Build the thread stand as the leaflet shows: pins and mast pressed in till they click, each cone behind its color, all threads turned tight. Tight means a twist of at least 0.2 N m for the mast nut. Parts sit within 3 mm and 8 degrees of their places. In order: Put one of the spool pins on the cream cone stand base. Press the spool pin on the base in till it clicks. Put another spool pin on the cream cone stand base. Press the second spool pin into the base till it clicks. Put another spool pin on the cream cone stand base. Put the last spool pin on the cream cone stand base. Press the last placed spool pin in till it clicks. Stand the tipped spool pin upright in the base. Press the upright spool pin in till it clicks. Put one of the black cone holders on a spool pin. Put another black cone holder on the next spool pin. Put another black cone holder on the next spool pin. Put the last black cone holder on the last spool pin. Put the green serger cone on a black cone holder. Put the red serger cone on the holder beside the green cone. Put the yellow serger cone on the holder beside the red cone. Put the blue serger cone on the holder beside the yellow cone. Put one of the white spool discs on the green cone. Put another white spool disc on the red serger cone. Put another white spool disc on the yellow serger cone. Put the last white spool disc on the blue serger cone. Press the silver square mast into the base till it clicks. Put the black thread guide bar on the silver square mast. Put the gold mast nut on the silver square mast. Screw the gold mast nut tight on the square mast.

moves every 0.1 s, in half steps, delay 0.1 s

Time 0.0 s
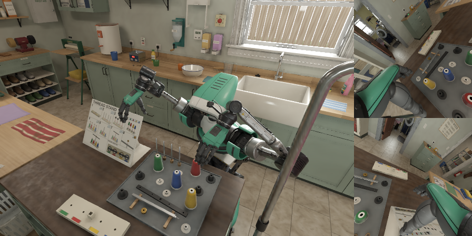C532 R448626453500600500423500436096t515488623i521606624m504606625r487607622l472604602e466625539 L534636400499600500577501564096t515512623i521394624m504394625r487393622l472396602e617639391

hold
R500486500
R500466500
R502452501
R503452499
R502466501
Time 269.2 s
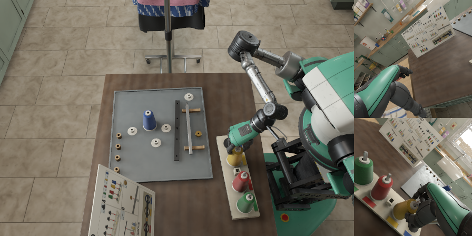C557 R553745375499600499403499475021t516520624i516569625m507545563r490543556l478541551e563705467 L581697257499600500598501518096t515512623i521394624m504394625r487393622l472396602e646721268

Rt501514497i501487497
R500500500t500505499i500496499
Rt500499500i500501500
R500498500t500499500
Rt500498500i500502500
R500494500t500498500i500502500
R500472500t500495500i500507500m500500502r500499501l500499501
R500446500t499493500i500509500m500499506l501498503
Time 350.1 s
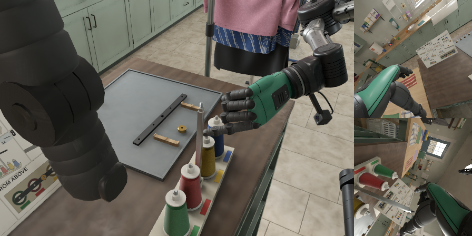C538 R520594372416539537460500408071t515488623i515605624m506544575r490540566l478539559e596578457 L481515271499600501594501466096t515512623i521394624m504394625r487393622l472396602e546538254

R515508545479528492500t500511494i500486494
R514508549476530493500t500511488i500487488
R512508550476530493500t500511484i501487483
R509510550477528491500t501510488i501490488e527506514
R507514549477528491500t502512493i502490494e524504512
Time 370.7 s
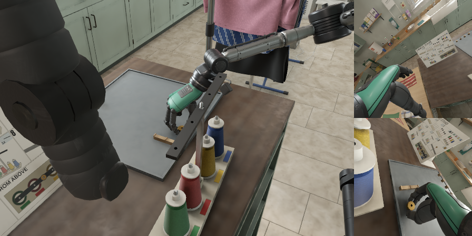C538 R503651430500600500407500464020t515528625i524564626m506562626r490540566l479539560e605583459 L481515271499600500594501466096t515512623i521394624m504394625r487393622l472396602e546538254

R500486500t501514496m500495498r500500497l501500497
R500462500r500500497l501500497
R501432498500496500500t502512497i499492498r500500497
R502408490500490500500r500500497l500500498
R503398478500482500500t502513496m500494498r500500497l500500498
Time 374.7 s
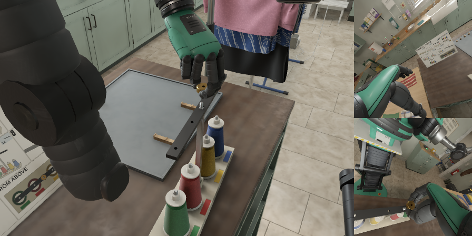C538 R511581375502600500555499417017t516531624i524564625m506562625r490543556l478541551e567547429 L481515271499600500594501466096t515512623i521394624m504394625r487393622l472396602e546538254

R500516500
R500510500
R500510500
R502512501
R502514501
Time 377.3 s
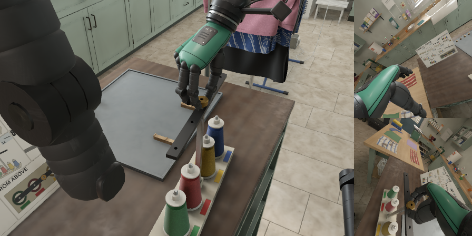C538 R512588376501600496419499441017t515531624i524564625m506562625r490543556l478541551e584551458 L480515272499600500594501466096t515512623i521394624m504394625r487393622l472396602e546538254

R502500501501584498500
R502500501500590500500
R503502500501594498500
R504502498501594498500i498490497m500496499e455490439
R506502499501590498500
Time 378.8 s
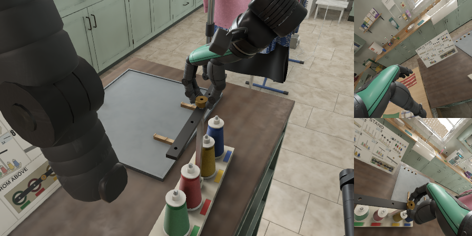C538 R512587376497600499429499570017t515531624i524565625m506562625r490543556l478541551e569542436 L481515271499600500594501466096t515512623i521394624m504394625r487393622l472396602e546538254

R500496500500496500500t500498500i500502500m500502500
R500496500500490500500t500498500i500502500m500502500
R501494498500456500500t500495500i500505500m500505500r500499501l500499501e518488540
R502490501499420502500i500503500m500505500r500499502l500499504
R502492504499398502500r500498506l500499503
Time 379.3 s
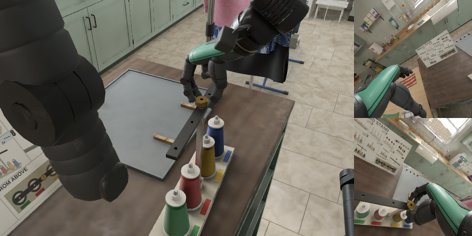C538 R512586376498600499420499560025t515527624i524568625m506566625r490543556l478541551e570540439 L481515271499600500594501466096t515512623i521394624m504394625r487393622l472396602e546538254

R498492506499392502500r500499504l501499506
R495496504499388502500r500498504
R492496501499390502500r500498503l501499504
R490496500499394502500r500499503l500500502
R494498498499398502500
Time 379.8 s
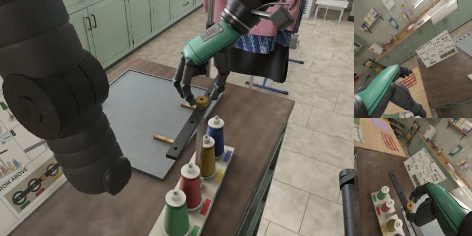C538 R512585376501600498404500471030t515524624i524570625m506569625r490539563l479539558e582543456 L481515272499600500594501466096t515512623i521394624m504394625r487393622l472396602e545538254

R500500497498398503500r500501502
R505500496497396500500
R505502496497394500500
R502502497497390500500r500500501
R504502498499390502500e450502426
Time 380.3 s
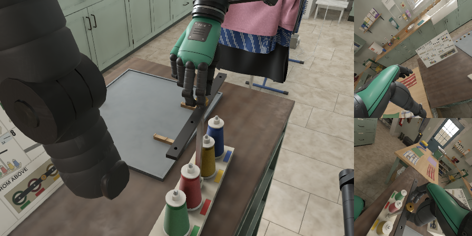C538 R512585376503600499465500406030t515524624i524570625m506569625r490540565l478539559e579550453 L481515272499600500594501466096t515512623i521394624m504394625r487393622l472396602e545538254

R507498497500390500500e446476413
R503502500502390501500
R495512504502390501500
R495512504502420501500e465476400
R499506502501462498500e485480448
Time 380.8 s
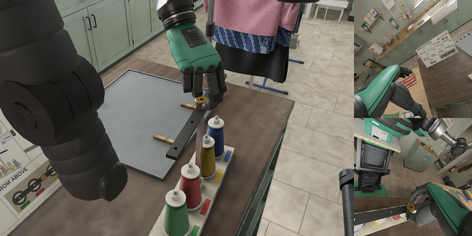C538 R512586376503600500550499414030t515524624i524570625m506569625r490540566l478539559e567547430 L481515271499600500594501466096t515512623i521394624m504394625r487393622l472396602e546538254

hold
R502502504
Rt500501500i500499500
R500498500502500501500t500505500i500495500m500496501
hold
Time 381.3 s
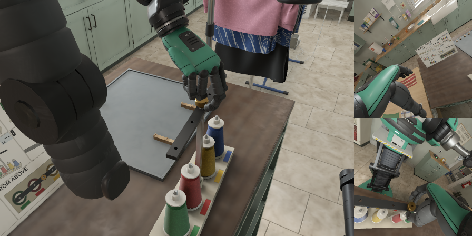C538 R512587376503600501571498430030t515524624i524570625m506569625r490540566l478539559e565545423 L481515272499600500594501466096t515512623i521394624m504394625r487393622l472396602e546538254

Rt500505500i500495500m500496500
R500500500t500501500i500495500m500494500
Rt500499500i500495500m500494500
Ri499499500m500497500
Rt500507498i499498499m500499498
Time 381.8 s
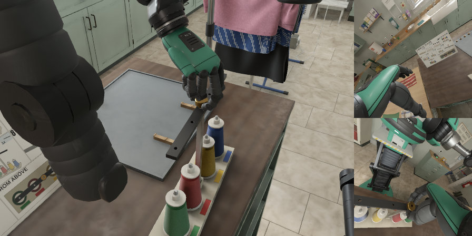C538 R512587376503600501571499430021t515527625i524563626m506563626r490540566l478539559e565544423 L481515271499600500594501466096t515512623i521394624m504394625r487393622l472396602e546538254

Rt501513497i499496499m500497498r500500498l501500498
Rt501517496i499493498m500495497r500500497
Rt501515496r500500497l501501497
R502500501500520500500i499492497m500493497r500500497
R502498501500546500500r500500497l501500498
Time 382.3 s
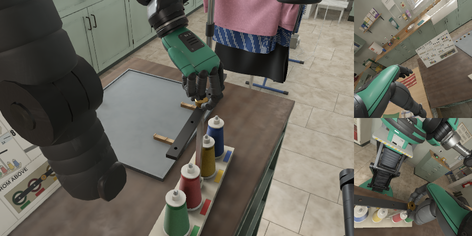C538 R512587376503600501571499430018t515530624i524563626m506563625r490540563l479540557e565544423 L480515272499600500594501466096t515512623i521394624m504394625r487393622l472396602e546538254

R502498501500566500500t502514496r500500497l500500498
R503498502498576499500e534514587
R504498501498582499500r500501497l500500498
R503498500498588499500
R503498500498594499500t504514496r500501498l500501498e550492582
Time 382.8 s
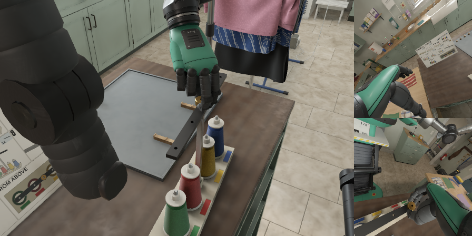C538 R512587376503600501523500403018t514530624i524562625m506563625r490540560l479540554e572548441 L481515272499600500594501466096t515512623i521394624m504394625r487393622l472396602e546538254

R503498500497596500500
R504498498497598500500r500501498l500501498
R502498497498598499500
R501498498498596499500
R500498500500596500500r499502499
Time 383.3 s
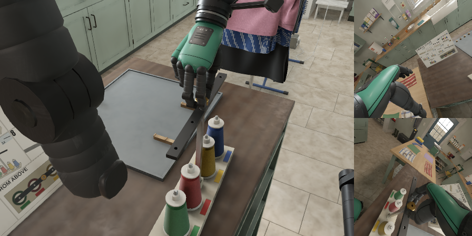C538 R512587376502600498442500419018t514530624i524562625m506563625r490541557l478541551e583543457 L481515272499600500594501466096t515512623i521394624m504394625r487393622l472396602e545538254

R499498502500598500500
R499498502500598500500
R499498502500598500500
R502498501503596500500e461478448
R503498500503592500500
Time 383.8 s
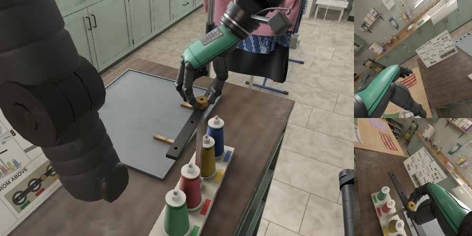C538 R512587376500600496400499491018t515530624i524563625m506563625r490543556l478541551e581535454 L481515271499600500594501466096t515512623i521394624m504394625r487393622l472396602e545538254

R506498499503586500500
R504498501503580500500e463492435
R503498500504574498500
R503498500504556498500
R503498500501528498500
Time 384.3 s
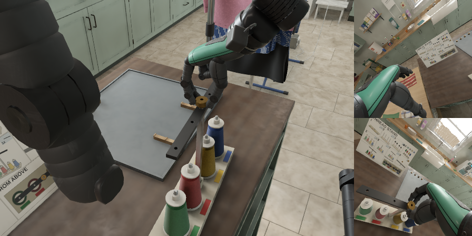C538 R512587376497600498420499561018t516531624i525564625m506563625r490543556l478541551e571533439 L480515271499600500594501466096t515512623i521394624m504394625r487393622l472396602e546538254

R502498501500508500500
hold
hold
hold
Rt501510497i498493498m500495498
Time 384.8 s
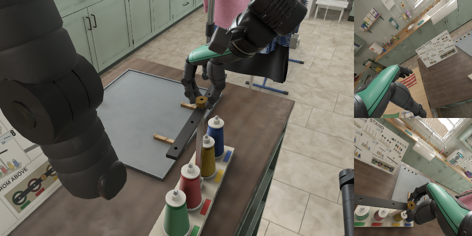C538 R512587376497600498429499570018t516531624i525564625m506563625r490543556l478541551e569533436 L481515272499600500594501466096t515512623i521394624m504394625r487393622l472396602e546538254

Rt500503499i499498499m500498499
R502498501500498500500t500499500i500501500m500501500
Rt500499500i500501500m500501500
R502498501500498500500t500498500i500502500m500502500
R500498500500492500500t500498500i500502500m500503500
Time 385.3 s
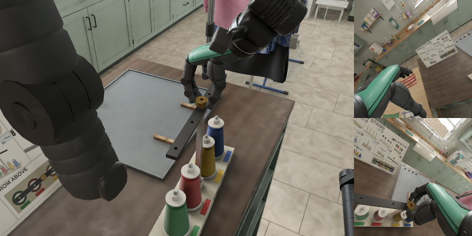C538 R512587376497600499428499569021t516529624i524566625m506565625r490543556l478541551e570533436 L481515272499600500594501466096t515512623i521394624m504394625r487393622l472396602e546538254

R502494501500458500500t500496500i500504500m500505500r500499501l500499501
R503490500500420500500r500499502l501498503e534492566
R502490504499396502500t499497500r500498506l501498505e549494583
R498494506499390502500r500499504
R495496507499390502500
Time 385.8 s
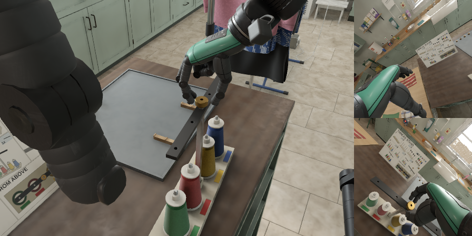C538 R512585376499600498402499519030t516524624i524570625m506570625r490541560l479539555e575532447 L481515271499600500594501466096t515512623i521394624m504394625r487393622l472396602e546538254

R490496503499390502500i499500500r500498503l500500502
R490496500498394503500r500498503
R492498497498400503500r500499503l500500502
R498500496498402503500r500500502
R503500495499402502500l501500502e482534480
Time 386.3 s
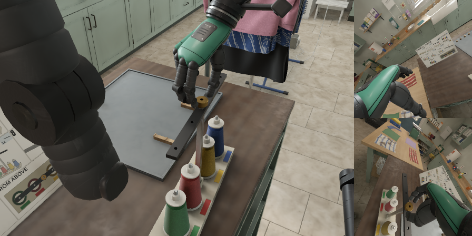C538 R511585376501600498426500433031t515524624i523570625m506570625r490539564l478539558e583539458 L481515271499600500594501466096t515512623i521394624m504394625r487393622l472396602e546538254

R508500496499398502500r500501501
R504500498500394500500r500501501
R503504500500390500500
R505498496500390500500
R504502498500390500500e446490399
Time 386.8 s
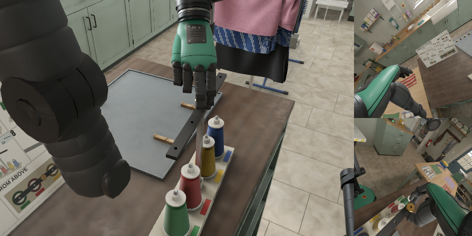C538 R512586375503600500510499401031t515524624i523570625m506570625r490540566l479539559e575547447 L481515272499600500594501466096t515512623i521394624m504394625r487393622l472396602e546537253

R498510503500390500500
R494512505500412500500e464480391
R498504503503454500500e482480439
hold
R502502504
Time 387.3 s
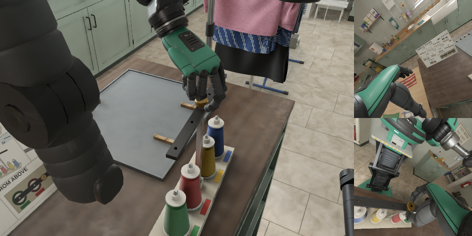C538 R512587376503600501571498430031t515524624i523570625m506570625r490540566l479539560e565544424 L480515271499600500594501466096t515512623i521394624m504394625r487393622l472396602e546537254

R500498503500500500500
hold
hold
Rt500504500i500495500m500495500
hold
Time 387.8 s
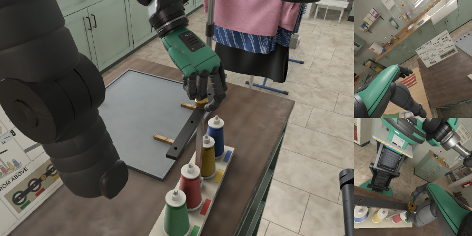C538 R512587376503600501571498430031t515524624i523570625m506570625r490540566l479539560e565543423 L481515272499600500594501466096t515512623i521394624m504394625r487393622l472396602e546538254

Rt500504500i500495500m500495500
Rt500504500i500495500m500495500
R500500500t500504500i500495500m500495500
Rt500499500i500494500m499500500
Rt500505499i500498499m500498499
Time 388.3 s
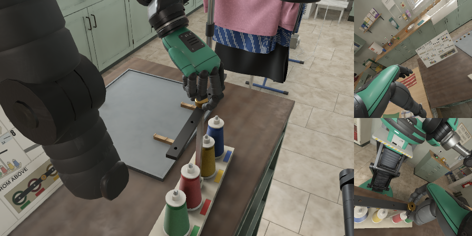C538 R512587376503600501571498430020t515528625i524563626m507563626r490540566l479539560e565543423 L481515271499600500594501466096t515512623i521394624m504394625r487393622l472396602e546538254

Rt501511497i499496498m500496498r500500498l500500498
Rr500500497
Rl501500497
R500500500500514500500i499494498m500494498r500500497
R502498501500540500500r500500497l501501497
R502498501500562500500
